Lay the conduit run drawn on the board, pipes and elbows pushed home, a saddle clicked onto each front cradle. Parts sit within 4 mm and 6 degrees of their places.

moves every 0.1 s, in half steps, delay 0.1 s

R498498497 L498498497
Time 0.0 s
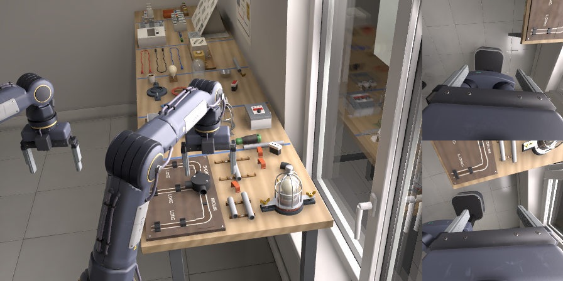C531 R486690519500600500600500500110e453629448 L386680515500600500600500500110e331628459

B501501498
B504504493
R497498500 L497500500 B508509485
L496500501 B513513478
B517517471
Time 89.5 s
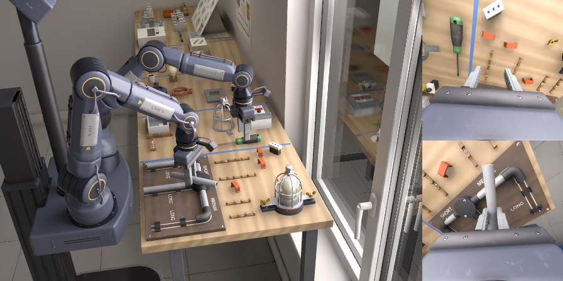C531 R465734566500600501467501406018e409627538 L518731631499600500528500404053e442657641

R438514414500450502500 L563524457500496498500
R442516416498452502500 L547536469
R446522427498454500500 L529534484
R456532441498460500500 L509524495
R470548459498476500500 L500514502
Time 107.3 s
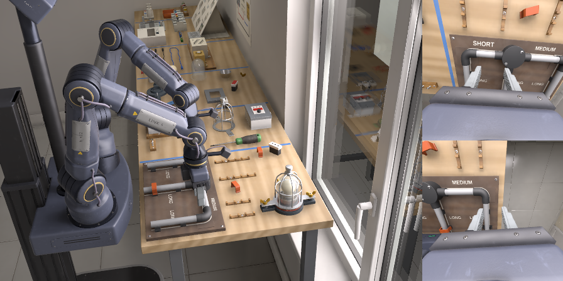C531 R478729545500600500525500403043e412628535 L472732609502600500513500401051e413633642

R549502592500490500503 L581488551501502496500
R551502593500490498500 L589492556499500496500
R549502592500490498503 L598494561499500496500
R547502588502490500500 L596496561501500496500
R547502588502490500503 L594498559501502494503
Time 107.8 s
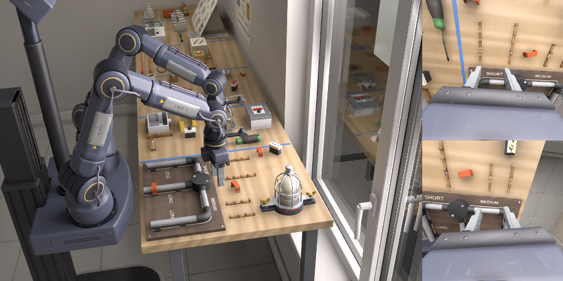C531 R492730570500600500534500406049e426633551 L498730625504600499512499401051e426641646

R546506584500492498500 L592498558
R541512579500492498500 L590498558501500496500
R533524564500492500500 L589500556501500496500
R525536546 L585502551501502496500
R514534526 L565522540501502496500
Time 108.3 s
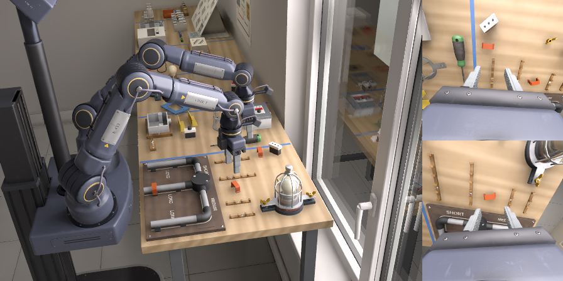C531 R503735589500600500540500408052e437642564 L523731640507600500511499401054e442657649

R505524509 L541540524501500496500
R498512500 L519536511
R496508497 L506524503
L500514500
L498506498
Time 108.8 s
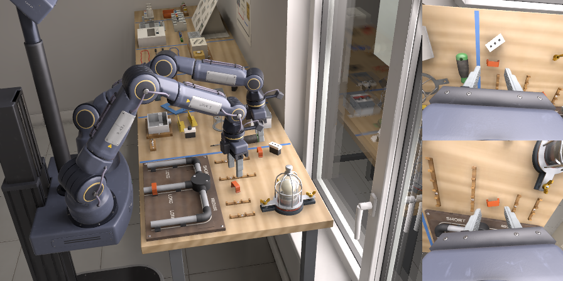C531 R504739590500600500540500408052e439644566 L529739644509600500511499401054e447665649

L496502499
hold
L498498500
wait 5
R498498498 L496498497
hold
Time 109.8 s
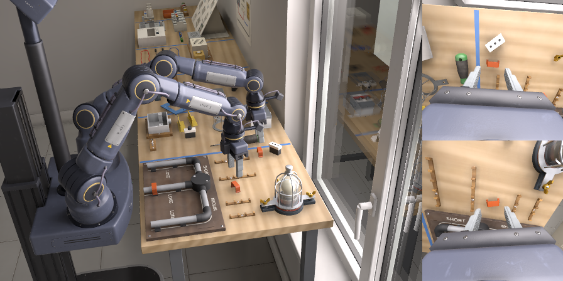C531 R504739590500600500540500408052e439644566 L529740644509600500511499401054e447665649

L498498498
hold
hold
R496524499500498498500 L498522500
R496550499e516518515 L498546498
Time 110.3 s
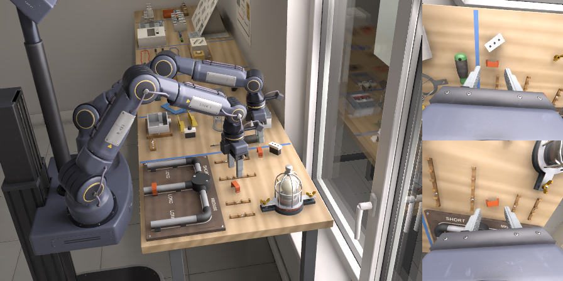C531 R504743590501600500541500409052e439644566 L529743643509600500511499401054e447665649

R496560499500498500500e520524517 L498558498
R498552500e520522513 L500550500
R496536497 L498534500
R496518497 L498518500
R498504500 L498506500
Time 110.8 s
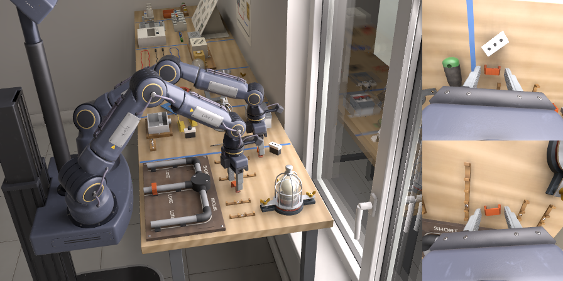C531 R504753590500600500541500409052e443648569 L529753643509600500511499401054e450669649

hold
hold
R498498500500500500460 L496498499500500500460
R498498500500500500460 L496498499500500500460
R498498500500500500460 L498498500500500500460
hold
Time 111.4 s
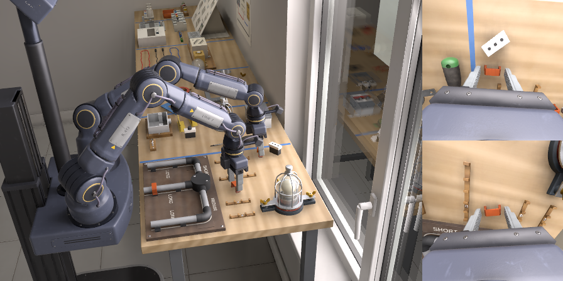C531 R504753590500600500541500409052e443648569 L529753643509600500511499401054e450669649

R498498500500500500460 L498498500
R498498500500500500490 L498498500500500500461
R498500500500500500490
R498500500500500500490
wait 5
R498458500 L498458500
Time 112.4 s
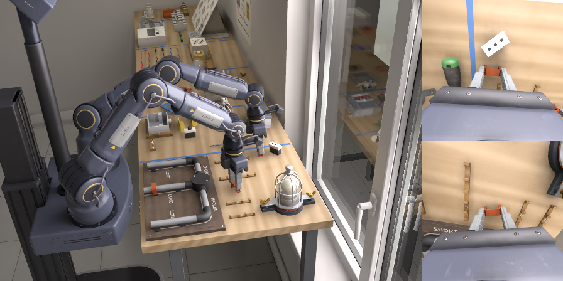C531 R504753590500600500541500409036e443649569 L529753643508600500511499401036e450670649

R498418500 L498418500
R494402497 L496400497
R491414495 L490414497
R484424487500502500500 L481422495
R468436473500504500500 L463432492
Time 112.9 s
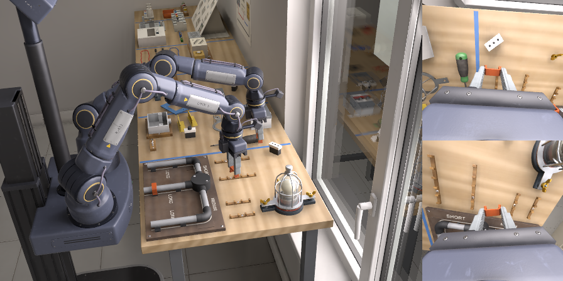C531 R503733589500600500541500409036e435640563 L528733643509600500511499401036e445661649

R435462448500506500500 L431458486500498500500
R409490430500510500500 L404484479
R411504430500510500500 L392498478
R424508440500510502500e448476456 L390500477
R424510440500512502500 L392500478502498500500
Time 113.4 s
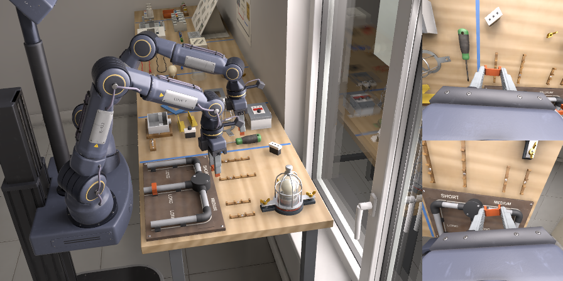C531 R484728574501600501534500406036e418630548 L506726638509600500512499401036e425641652

R418512437498512502500 L392500478
R415512433500510500500 L388502477
R415512433500510500500 L388506477
R413512432500512502500 L390510477
R415512435500512502500 L398512479500498502500
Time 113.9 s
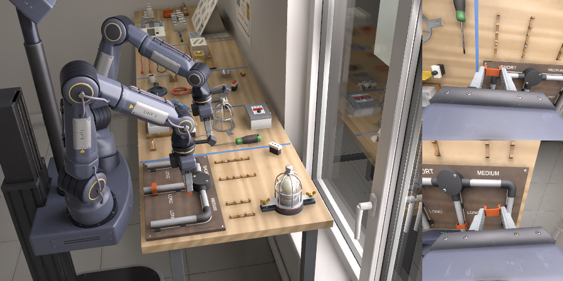C531 R461731557500600501524501403036e401627528 L476727632510600501513500401036e404630655

R422516438498510502500 L398514481
R431524445498510502500 L394514478
R445538459498508500500 L394512480
R460550470500504500500 L394514480
R478542485 L404518481500498500500
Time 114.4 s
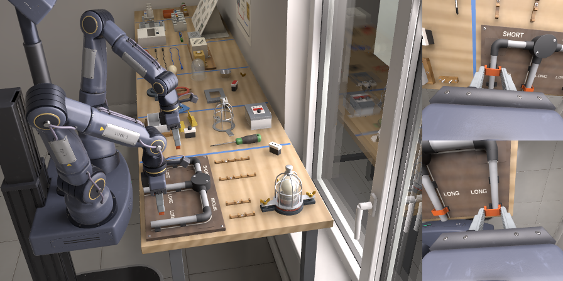C531 R443739542500600500515500401036e391631512 L448731626509600501514500401036e387627661

R493526495 L416526483
R498514500 L433540486
R500508500 L449550490500500502500
R500504500 L473542494
L490528499
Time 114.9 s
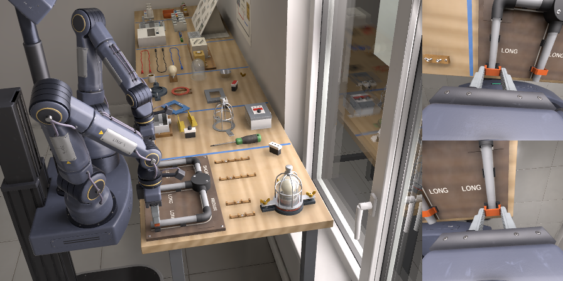C531 R441745541499600500515500401036e394630516 L430741623509600501514500401036e386627660

L498516500
L500508502
hold
hold
L498500500
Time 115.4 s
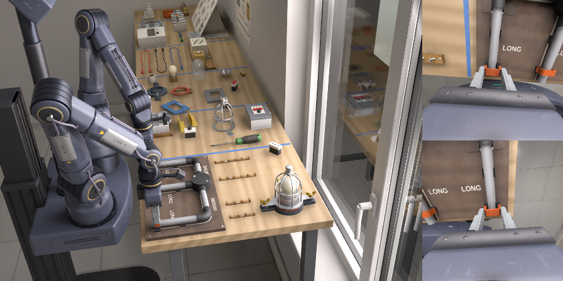C531 R442745541499600500515501401036e394630516 L429745623509600501514500401036e388627659

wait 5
L500500502
R498500502
hold
hold
hold
R500500500 L498500500
R500506502498502500500 L500506500500500502500
R498510502498502502500 L500510500
R498510502 L500510500502500502500
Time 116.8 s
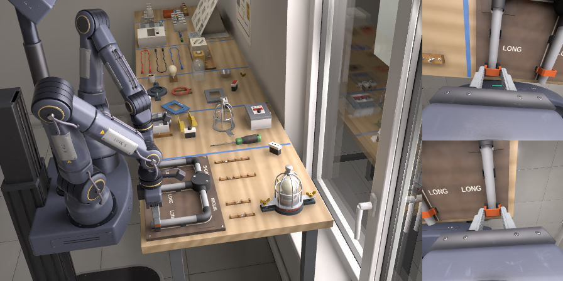C531 R442746541499600500514500401036e396629519 L430746623508600501514500401036e390627657

R498508500 L498510500
R498510500 L498510500500500500500
R498510502 L498510502
R498510500 L500512502
R500510500 L500512500
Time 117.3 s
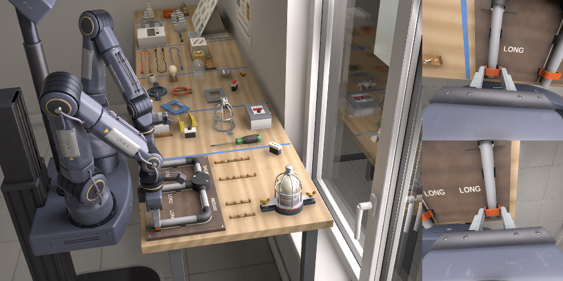C531 R441749541499600499514500401036e399628522 L430749623507600501514500401036e393627654

R500514500 L498512500
R500516500 L498514500
hold
hold
R500510500 L498508500
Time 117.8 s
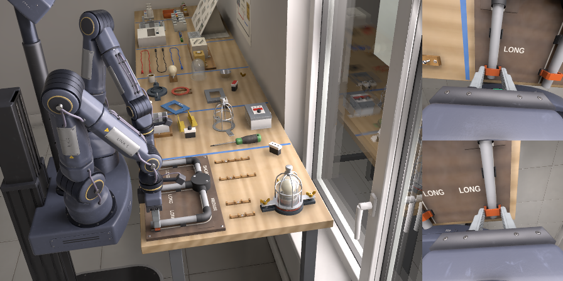C531 R441749541499600500514500401036e399628523 L430749623508600502514500401036e393627654

R498504500 L498502500
R498500500 L498498500
R498496500 L498496500
hold
hold
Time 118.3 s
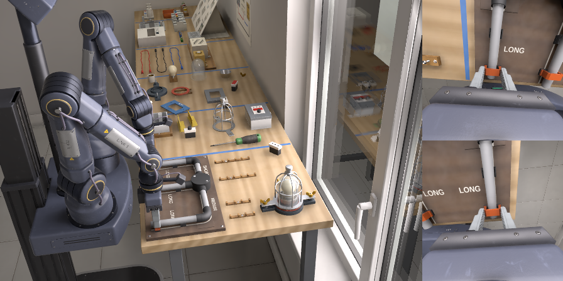C531 R441749541499600500514500401036e398629522 L430749623508600502514500401036e393627655

R500498500500500502512 L498496500500500502512
L498498500
hold
hold
hold
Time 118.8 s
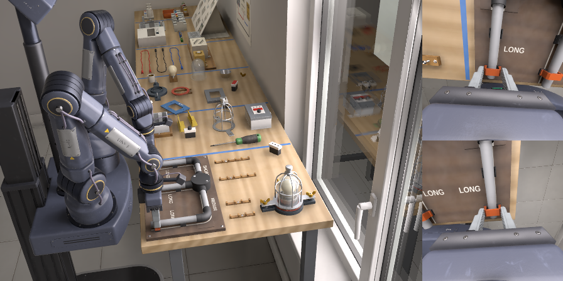C531 R441749541499600500514500401046e399628522 L430749623507600501514500401048e393627655

hold
hold
hold
R498470500 L497462504
R498440498 L497428508
R497428491 L493420517
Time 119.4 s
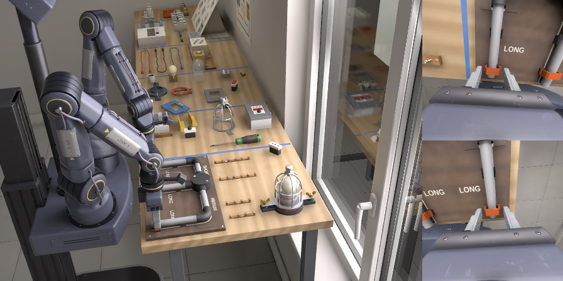C531 R442745541498600500514500401048e392630514 L430743623507600501514500401048e386627661

R498430488e448538417 L493430531
R500432484 L492444551
R501436482 L490450569
R500450484 L485460587
R500466490 L484470593
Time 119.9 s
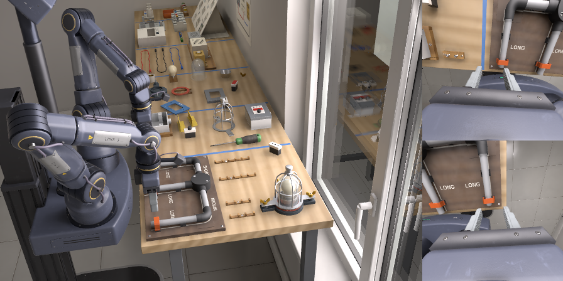C531 R442727537499600500514500401048e381640498 L428726636507600501514500401048e365632677

R499480496 L488482569
R501490496 L494488542
R500496498 L497494520e488510512
L499498510e497506510
Le499502504
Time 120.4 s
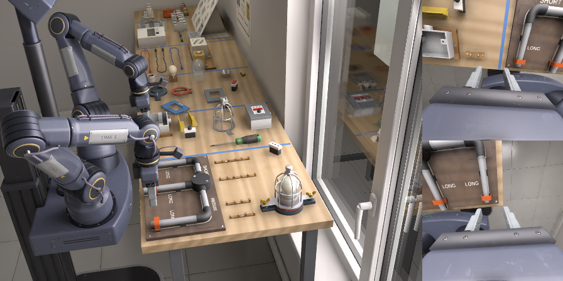C531 R442723536498600500514500401048e380641496 L426723649507600501514500401048e357636683

L500498502
hold
hold
hold
hold
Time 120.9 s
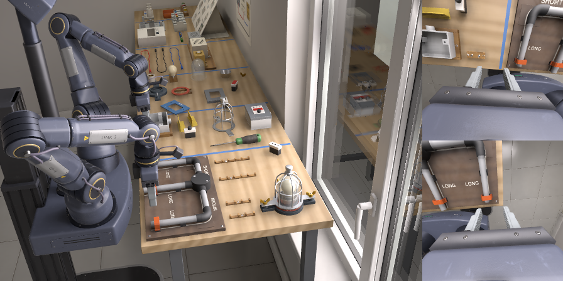C531 R442723536498600500514500401048e380641497 L426722650507600501514500401048e357636683

hold
hold
hold
hold
hold
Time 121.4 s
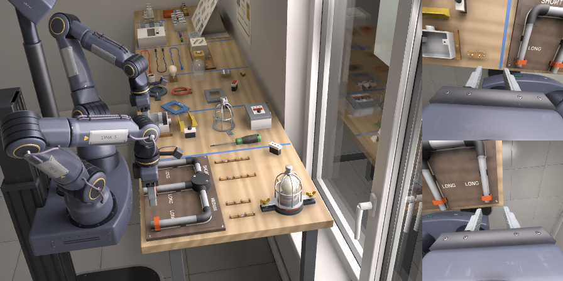C531 R442723536498600500514500401048e380641497 L426722650507600501514500401048e357636683

hold
hold
hold
hold
hold
hold
hold
hold
hold
hold
hold
hold
hold
hold
hold
hold
hold
hold
hold
hold
R500498500
done
